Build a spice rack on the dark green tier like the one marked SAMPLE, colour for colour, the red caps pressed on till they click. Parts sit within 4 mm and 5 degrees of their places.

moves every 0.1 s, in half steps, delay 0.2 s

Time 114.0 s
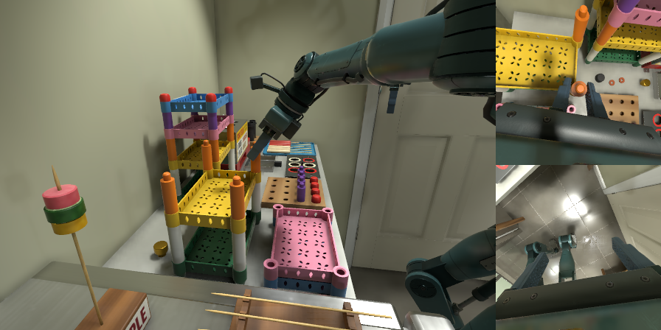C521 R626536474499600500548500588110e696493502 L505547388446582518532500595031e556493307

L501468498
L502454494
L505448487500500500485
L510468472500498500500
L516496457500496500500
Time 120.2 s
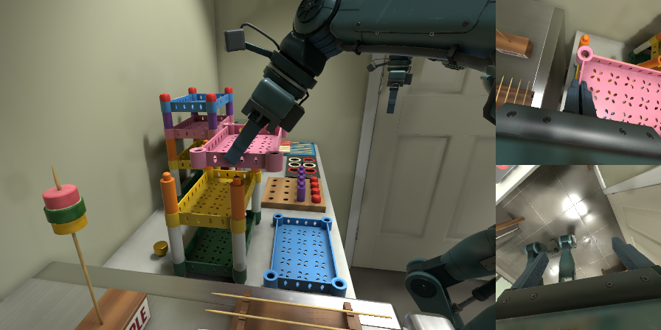C521 R626536474499600500548500588110e696493502 L496531339444582509517501599002e572494275

hold
L502502501
hold
L500500500502502501500
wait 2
L486500503
L468500505
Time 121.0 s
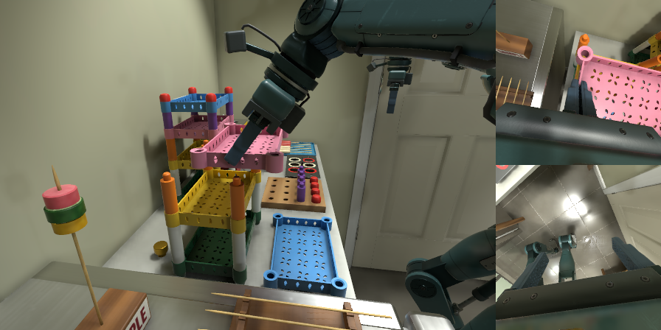C521 R626536474499600500548500588110e696493502 L496532339444582510518500598002e573495274

L454500509503500499500
L450500509
L455504507
L464508506
L479512505
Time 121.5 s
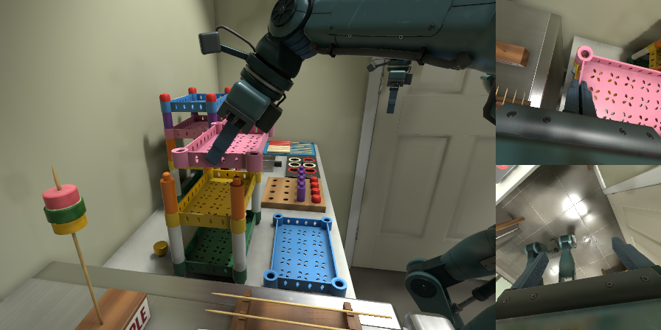C521 R626536474499600500548500588110e696493502 L486532341444582511518499598002e567494281

L490514503
L497516501
L498516499
L501518498
L501516498
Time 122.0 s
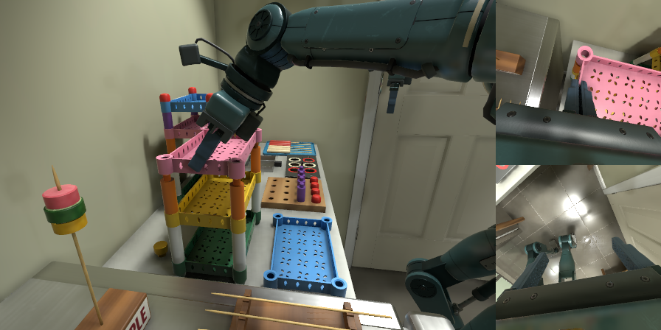C521 R626536474499600500548500588110e696493502 L482536342444582511518499598002e566495283

L500510500
hold
hold
L502502501500500500512
L499502502
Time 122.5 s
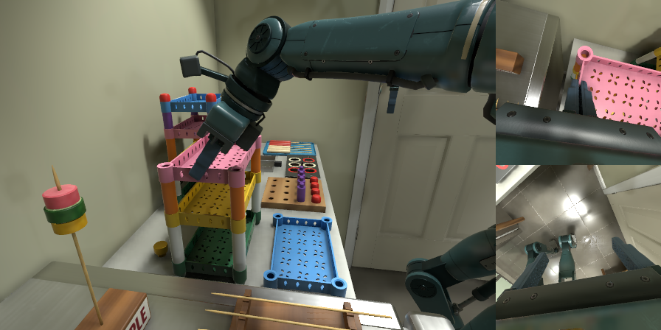C521 R626536474499600500548500588110e696493502 L482538341444582511518499598002e566496283

hold
hold
hold
hold
L501496498
L510484497
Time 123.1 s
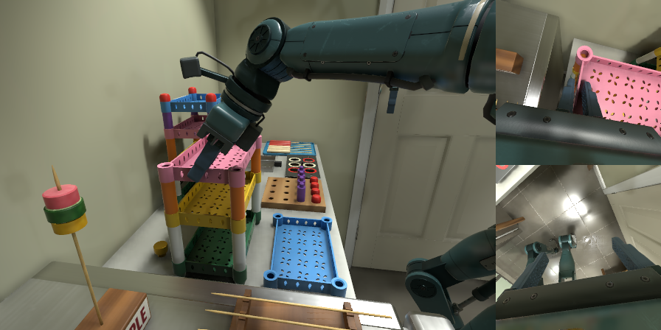C521 R626536474499600500548500588110e696493502 L481539341444582511518500598014e566496283

L520470499500500500517
L533458508e510480489
L546454521e510478491
L557468547500504500500
L565488571500506500500
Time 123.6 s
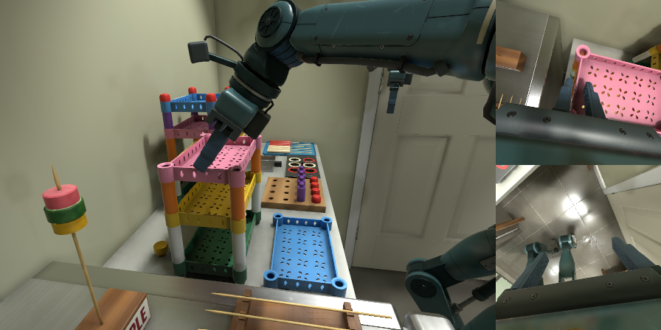C521 R626536474499600500548500588110e696493502 L487531343444582511518499598029e568492281

L572498588498506499500
L576504594498506499500
L578516595500506500500
L577532592501506498500e475490550
L570548588500506500500e474492559
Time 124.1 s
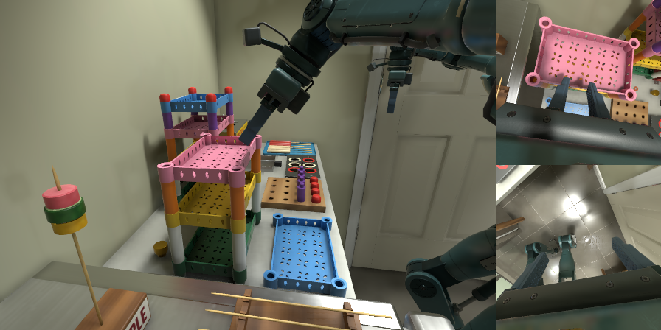C521 R626536475499600500548500588110e696493502 L506529364444582513523500597031e564490288

L565560584500504500500
L561574576501504498500
L559582571500506500500
L558586568500506500500
L556586568500504500500
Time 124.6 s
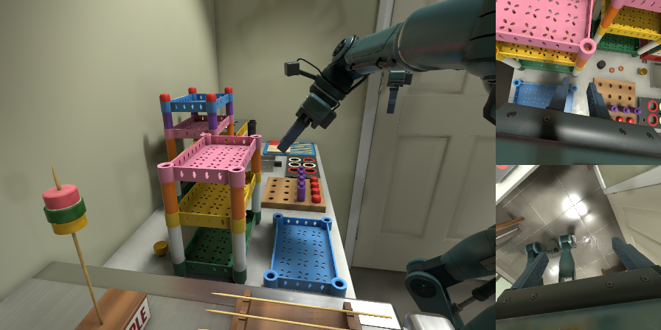C521 R626536474499600500548500588110e696493502 L524545386445582515527500596031e556493305

L553582564500504500500e486532578
L547574558500504500500
L535554543
L522534527501502498500
L510516514
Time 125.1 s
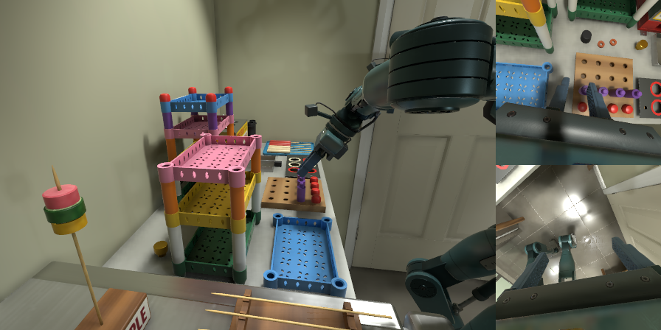C521 R626536474499600500548500588110e696492502 L539567404445582517531501595031e553502325

hold
L502500501
hold
L498500499
L490506503
L483514505
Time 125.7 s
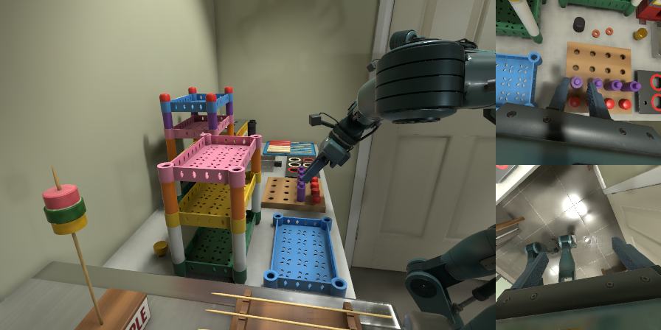C521 R626536474499600500548500588110e696493502 L541570406446582518531500595031e553503327

L485524505
L488532504
L492538504
L497542501
L500534500
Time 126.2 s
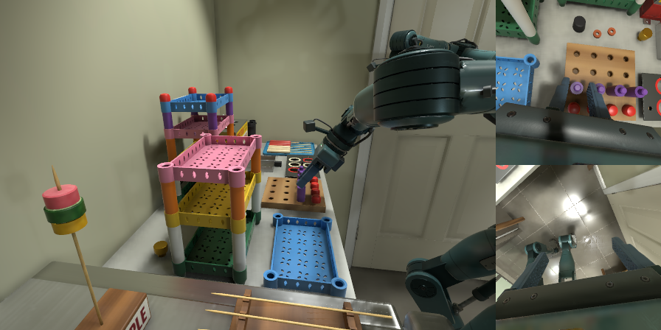C521 R626536474499600500548500588110e696493502 L537576407446582518531500595031e553507328

L501522498499500502469
hold
L500502500
hold
hold
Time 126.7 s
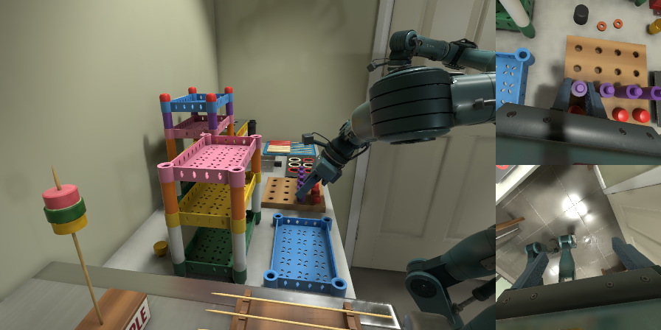C521 R626536474499600500548500588110e696493502 L537582407445582517531501595022e554510329

hold
L502498501
L502484501e498484499
L500464500e498474495
L498434499e497460490
L498410499
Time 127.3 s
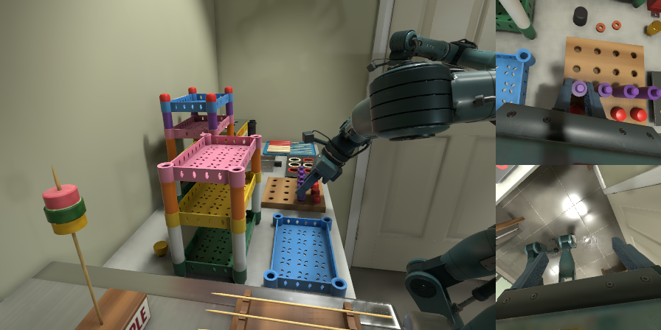C521 R626536475499600500548500588110e696493502 L537578407445582517532501595021e553508329

L492392497
L485384494
L470386489
L453392483e507448469
L436402476e509454465
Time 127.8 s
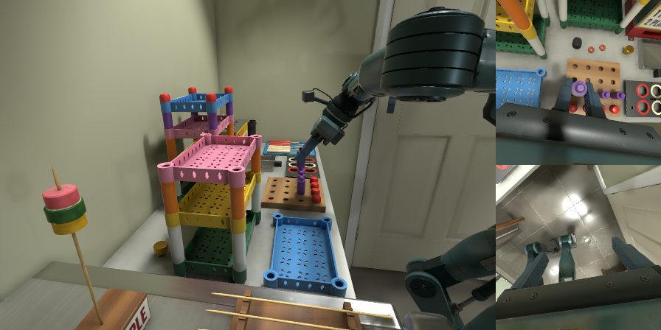C521 R626536474499600500548500588110e696493502 L534550406445582517532501595021e554494323

L425412472e509466465
L414426468
L404436465
L397450462
L394464459
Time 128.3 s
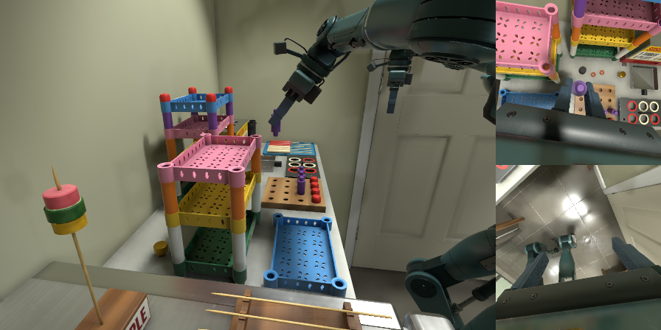C521 R626536474499600500548500588110e696493502 L512527398446582517531501595021e556485315

L398482460
L408492466
L431498474
L455500483
L479502492
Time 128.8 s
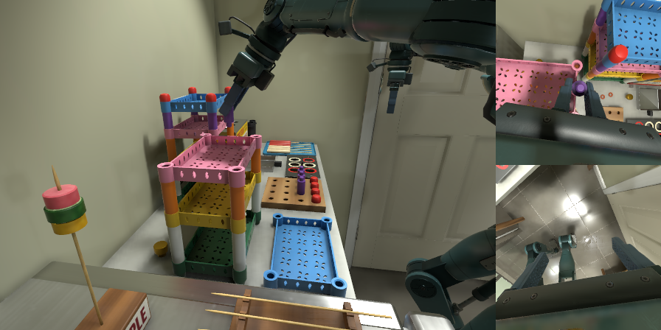C521 R626536474499600500548500588110e696493502 L487522388446582517531501595021e555487315

hold
L500500500
hold
L497500501
L488500508
L479502518
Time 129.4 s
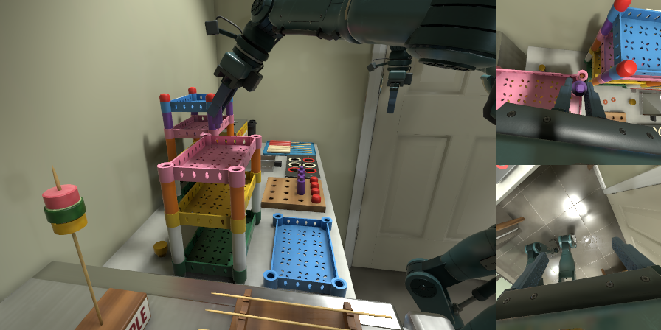C521 R626536474499600500548500588110e696493502 L484522387445582517531501595021e555487316

L470506523
L468510522
L477514517502500501500
L486518508
L495520502
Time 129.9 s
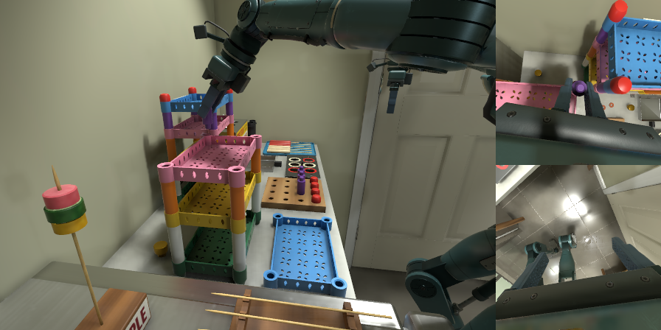C521 R626536475499600500548500588110e696493502 L477524392446582518531500595021e554489326

L499522502
L500522500
L500520500
hold
L501504498
